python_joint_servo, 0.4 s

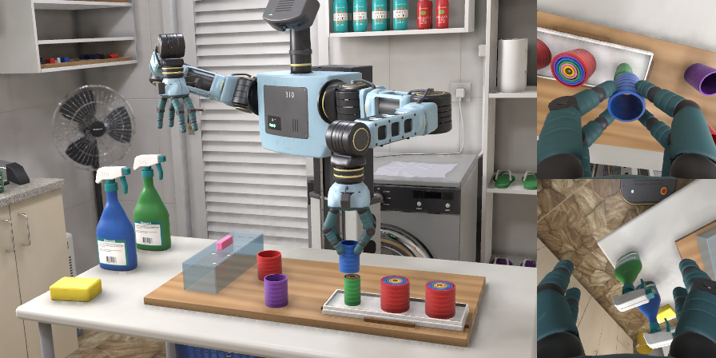R joints 113 52 -83 118 114 -105 -20, 373 -170 1168, 0 0 -100, 0 100 0, 112, tips 19 -66 131, 19 66 131, -19 66 131, -19 -66 131. L joints 86 89 -88 87 -90 87 -52, 406 552 985, 0 -1 -100, 65 -76 0, 18, tips 19 17 130, 19 -18 130, -19 -19 131, -19 19 131. Torso joints 735. Base. Camera 1339 1514 1414, -59 -78 -21, -79 61 -4
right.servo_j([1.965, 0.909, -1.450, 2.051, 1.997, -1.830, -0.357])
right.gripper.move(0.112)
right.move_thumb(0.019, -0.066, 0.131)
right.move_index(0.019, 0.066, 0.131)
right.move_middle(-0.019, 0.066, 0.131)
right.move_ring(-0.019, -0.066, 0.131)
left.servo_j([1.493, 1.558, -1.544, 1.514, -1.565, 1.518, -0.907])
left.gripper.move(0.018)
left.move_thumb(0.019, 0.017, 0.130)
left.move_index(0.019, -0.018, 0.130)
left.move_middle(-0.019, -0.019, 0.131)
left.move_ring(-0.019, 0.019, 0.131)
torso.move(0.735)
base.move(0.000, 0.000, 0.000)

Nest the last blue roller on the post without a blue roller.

left.servo_j([1.483, 1.563, -1.549, 1.506, -1.569, 1.502, -0.923])
left.gripper.move(0.004)
left.move_thumb(0.019, 0.008, 0.127)
left.move_index(0.019, -0.003, 0.125)
left.move_middle(-0.019, -0.001, 0.125)
left.move_ring(-0.019, 0.002, 0.124)
